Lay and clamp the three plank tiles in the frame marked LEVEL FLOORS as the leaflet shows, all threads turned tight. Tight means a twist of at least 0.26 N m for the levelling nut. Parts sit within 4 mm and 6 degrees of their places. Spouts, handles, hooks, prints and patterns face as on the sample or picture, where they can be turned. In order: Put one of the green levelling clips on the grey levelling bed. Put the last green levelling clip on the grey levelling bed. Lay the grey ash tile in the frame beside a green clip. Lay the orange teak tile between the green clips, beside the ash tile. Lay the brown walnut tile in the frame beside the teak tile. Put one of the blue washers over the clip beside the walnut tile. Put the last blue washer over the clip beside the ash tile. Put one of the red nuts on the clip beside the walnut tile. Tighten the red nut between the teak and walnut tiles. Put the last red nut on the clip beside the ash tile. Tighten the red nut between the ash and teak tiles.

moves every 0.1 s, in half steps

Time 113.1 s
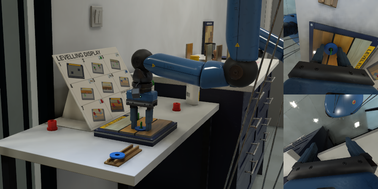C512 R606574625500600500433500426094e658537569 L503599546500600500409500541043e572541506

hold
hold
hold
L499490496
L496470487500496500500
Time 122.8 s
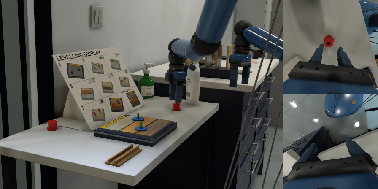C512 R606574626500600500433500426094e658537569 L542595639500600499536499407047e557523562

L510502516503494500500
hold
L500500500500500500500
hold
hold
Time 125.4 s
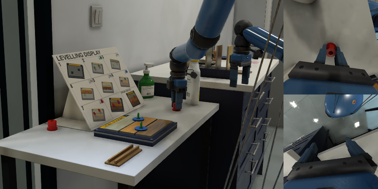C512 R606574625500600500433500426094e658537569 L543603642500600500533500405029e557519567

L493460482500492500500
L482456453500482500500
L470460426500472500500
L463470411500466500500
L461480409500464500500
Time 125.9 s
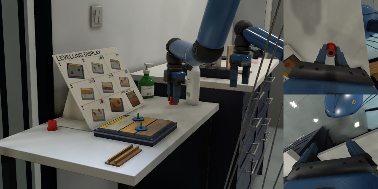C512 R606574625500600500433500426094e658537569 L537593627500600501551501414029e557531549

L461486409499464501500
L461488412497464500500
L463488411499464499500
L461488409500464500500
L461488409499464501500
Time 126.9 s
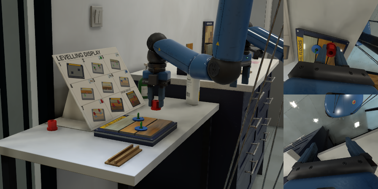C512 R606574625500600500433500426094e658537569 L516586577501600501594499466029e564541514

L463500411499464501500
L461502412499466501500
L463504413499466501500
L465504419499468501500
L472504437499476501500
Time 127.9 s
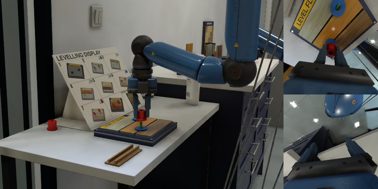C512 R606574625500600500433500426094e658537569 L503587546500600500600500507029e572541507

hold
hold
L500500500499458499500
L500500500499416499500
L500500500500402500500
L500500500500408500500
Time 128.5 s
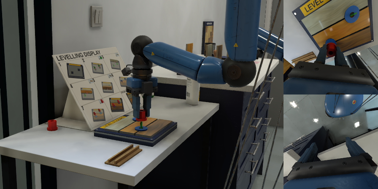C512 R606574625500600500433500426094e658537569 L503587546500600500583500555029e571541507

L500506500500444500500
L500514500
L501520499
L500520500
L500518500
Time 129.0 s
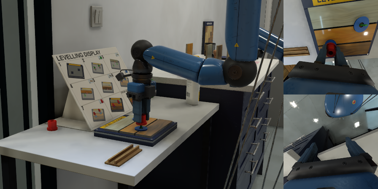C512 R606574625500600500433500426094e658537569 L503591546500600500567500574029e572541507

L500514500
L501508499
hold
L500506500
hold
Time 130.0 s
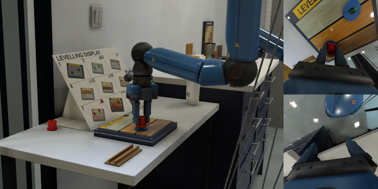C512 R607574625500600500433500426094e658537569 L503593546500600500596500528029e572541507

L500506500500610500500
L500506500500610500500
L500506500500610500500
L500506500500610500500
L500506500500610500500
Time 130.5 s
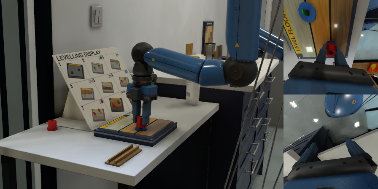C512 R607574625500600500433500426094e658537569 L503593546500600500572500431029e572541507

L500506500500610500500
L500506500500610500500
L500504500500610500500
L500504500500610500500
L500504500500610500500
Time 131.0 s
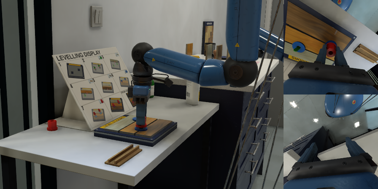C512 R606574625500600500433500426094e658537569 L503593546499600500476500403029e572541506

L500504500500610500500
L500504500500610500500
L500504500500610500500
L500504500500610500500
L500504500500610500500
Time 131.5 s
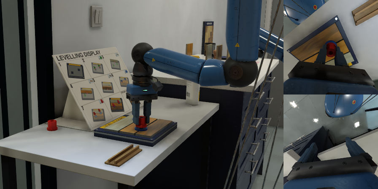C512 R607574625500600500433500426094e658537569 L503593546500600500404500471029e572541506

L500504500500610500500
L500504500500610500500
L500504500500610500500
L500504500500610500500
L500504500500610500500
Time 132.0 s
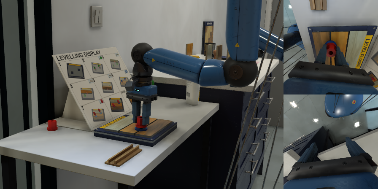C512 R607574625500600500433500426094e658537569 L503593546500600500427500569029e572541506

L500504500500610500500
L500504500500610500500
L500504500500612500500
L500502500500604500500
L500502500500564500500
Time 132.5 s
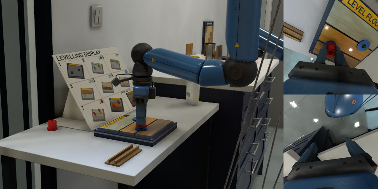C512 R607574625500600500433500426094e658537569 L503593546500600500521500598029e572541507

L500502500500522500500
hold
hold
L500502500500494500510
L500502500500482500500
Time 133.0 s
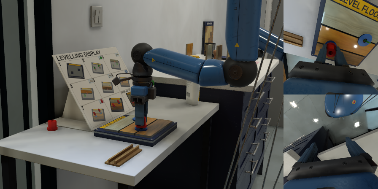C512 R606574625500600500433500426094e658537569 L503593546500600500529500596029e572541507

L500502500500448500500
L500502500500414500500
L500502500500398500500
L500500500500394500500
L500500500500396500500
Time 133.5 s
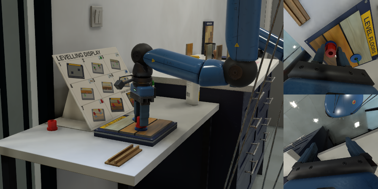C512 R606574625500600500433500426094e658537569 L503594546500600500453500588039e572541506

L500500500500396500500
L500500500500396500500
L500498500500396500500
L500498500500396500500
L500500500500396500500
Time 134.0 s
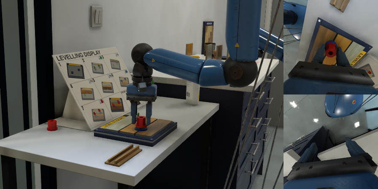C512 R606574625500600500433500426094e658537569 L503594546500600500400500508039e572541506

L500500500500396500500
L500500500500396500500
L500500500500396500500
L500500500500396500500
L500498500500394500500
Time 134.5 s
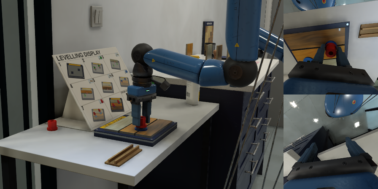C512 R606574625500600500433500426094e658537569 L503594546500600500440500420039e572541506

L500498500500394500500
L499500499500396500500
L500500500500396500500
L500500500500396500500
L500500500501396501500
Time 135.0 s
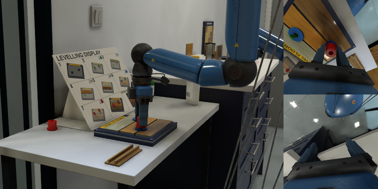C512 R606574625500600500433500426094e658537569 L503594546500600499536499407039e572541507

L501500499501396501500
L501498499500396500500
L500498500500396500500
L500500500500396500500
L500500500500394500500
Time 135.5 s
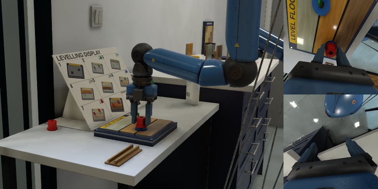C512 R606574625500600500433500426094e658537569 L503594546500600500598500480039e572541506

L500500500500394500500
L500500500500396500500
L500500500500402500495
L500498500500436500500
L500498500500472500495
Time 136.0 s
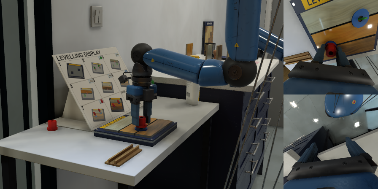C512 R606574625500600500433500426094e658537569 L503594546500600500578500563039e572541507

L500500500500488500500
L500500500500502500495
L500500500500544500500
L500500500500586500495
L500500500500604500500
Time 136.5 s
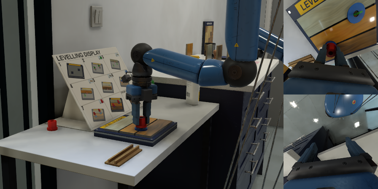C512 R606574625500600500433500426094e658537569 L503594546500600500592500538029e572541507

L500500500500606500495
L500500500500606500504
L500500500500606500500
L500500500500608500500
L500500500500608500500
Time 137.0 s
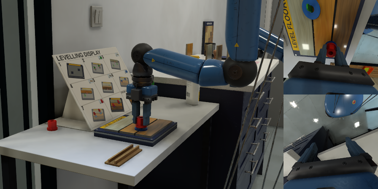C512 R606574625500600500433500426094e658537569 L503594546500600499580500441029e572541507

L500500500500606500500
L500500500501606499500
L499500499501606499500
L500500500500608500500
L500500500499608501500
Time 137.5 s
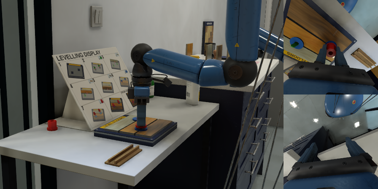C512 R606574625500600500433500426094e658537569 L503594546500600500491500400029e572541507

L500500500500606500500
L499500501500606500500
L499500501500606500500
L500500500500606500500
L500500500501608501500
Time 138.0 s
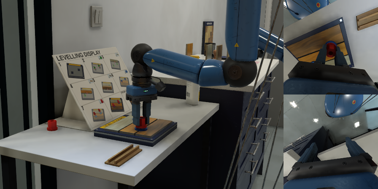C512 R606574625500600500433500426094e658537569 L503594546500600500410500456029e572541507

L500500500501608501500
L500500500500606500500
L500500500500606500500
L500500500500608500500
L500500500500606500500
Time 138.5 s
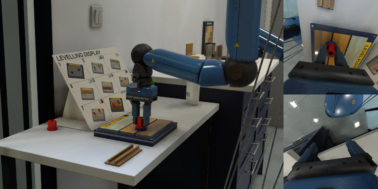C512 R606574625500600500433500426094e658537569 L503594546500600500416500555029e572541506

L501500501500606500500
L501500501500606500500
L500500500500606500500
L500500500500608500500
L500500500500600500500
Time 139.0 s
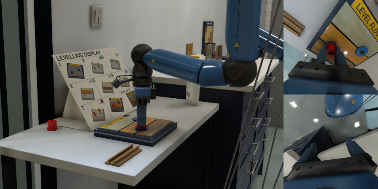C512 R606574625500600500433500426094e658537569 L503594546500600500504500600029e572541507

L500500500500562500500
hold
hold
hold
L500500500501494499510
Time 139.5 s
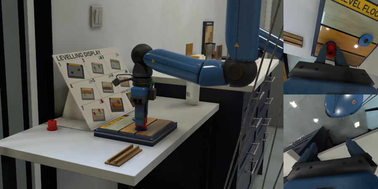C512 R606574625500600500433500426094e658537569 L503594546500600499530501595029e572541507

L500500500501482499500
L500500500500448500500
L500500500499414501500
L500500500500398500500
L500498500500396500500
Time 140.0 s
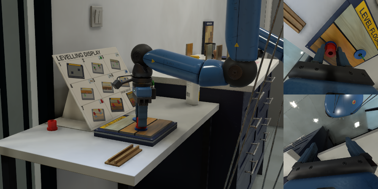C512 R606574625500600500433500426094e658537569 L503594546500600500472500596039e572541507

L500498500500396500500
L501500501500396500500
L500500500500396500500
L500500500500396500500
L500500500500394500500
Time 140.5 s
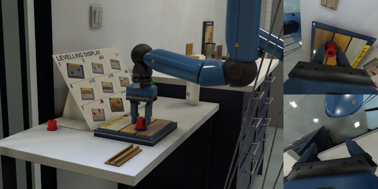C512 R606574625500600500433500426094e658537569 L503594546500600500404500528039e572541506

L500500500500394500500
L500500500500396500500
L500500500500396500500
L500498500500396500500
L500498500500396500500
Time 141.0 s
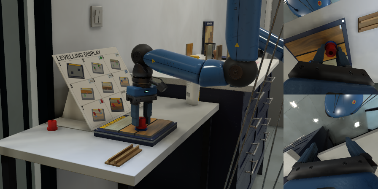C512 R606574625500600500433500426094e658537569 L503594546500600500425500433039e572541506

L500500500500396500500
L500500500500396500500
L500500500500396500500
L499500499500394500500
L500500497500394500500
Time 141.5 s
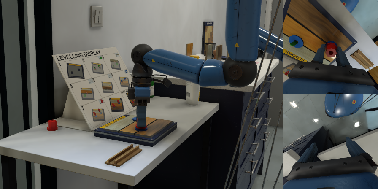C512 R606574625500600500433500426094e658537569 L503594546500600500517500401039e572541507

L501500499500396500500
L501500501500396500500
L500498500500396500500
L500498500501396501500
L500500500501396501500
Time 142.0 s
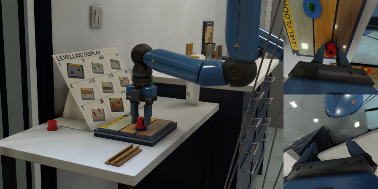C512 R606574625500600500433500426094e658537569 L503594546500600500592500461039e572541507

L500500500500396500500
L500500500500396500500
L500500500500396500500
L500500500500402500495
L500500500500436500500
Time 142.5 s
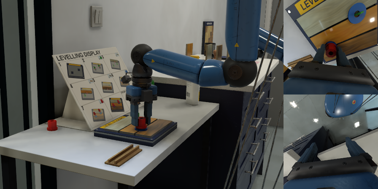C512 R606574625500600500433500426094e658537569 L503594546500600500583500556039e572541507

L501500501500470500495
L501498501500488500500
L501498499500504500495
L501500499500544500500
L500500500500586500495
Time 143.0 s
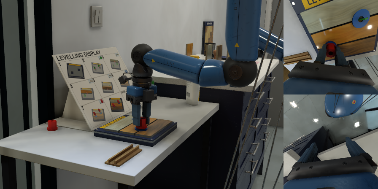C512 R606574625500600500433500426094e658537569 L503594546500600500583500555031e572541506

L500500500500604500500
L499500499500606500495
L499500499500606500504
L499500499500606500500
L500500500500608500500
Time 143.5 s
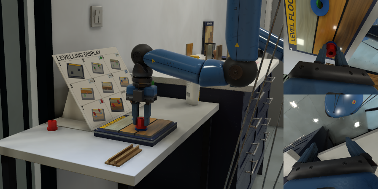C512 R606574625500600500433500426094e658537569 L503594546500600500591500459030e572541507

L500500500500608500500
L499500499500606500500
L499500499500606500500
L499500501500606500500
L499500501500606500500
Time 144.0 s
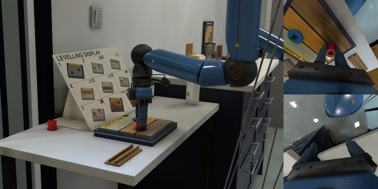C512 R606574625500600500433500426094e658537569 L503594546500600500511500401030e572541507

L499500501501606501500
L499500501501606501500
L499500501500608500500
L499500501500608500500
L499500501501606501500
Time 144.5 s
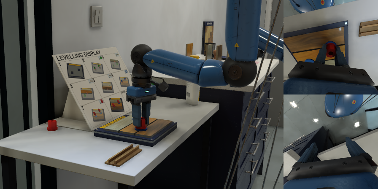C512 R606574625500600500433500426094e658537569 L503594546500600500421500439030e572541507

L499500501501606501500
L499500501500608500500
L500500500500608500500
L501500501501606501500
L501500501500606500500
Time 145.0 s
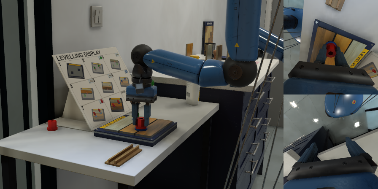C512 R606574625500600500433500426094e658537569 L503595546500600500407500537030e572541506

L500500500500606500500
L500500500501606499500
L501500501501606499500
L501500501500608500500
L500500500500608500500
